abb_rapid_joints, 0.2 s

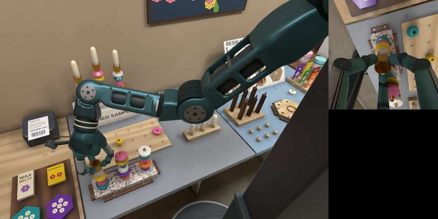R joints -81 30 68 38 -88 106, 93 485 157, 1 -1 -100, 92 -39 1, 24, tips 0 -21 152, 17 10 151, -18 11 152. Torso joints 827. Base. Camera -283 315 730, 73 -7 -68, -7 -100 3
MoveAbsJ [-80.7,30.1,68.5,38.0,-88.4,106.3], vmax, fine, tool0;
g_MoveTo 24.5;
Set_thumb [0.0,-20.8,151.8];
Set_index [17.1,9.8,151.4];
Set_middle [-18.3,10.6,151.8];
Set_torso [827.4];
Set_base [0.0,0.0,0.0];

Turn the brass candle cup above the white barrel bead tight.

MoveAbsJ [-83.0,23.8,79.2,27.5,-74.4,134.8], vmax, fine, tool0;
g_MoveTo 9.9;
Set_thumb [0.0,-9.8,146.9];
Set_index [5.3,2.8,145.6];
Set_middle [-4.9,2.5,145.0];
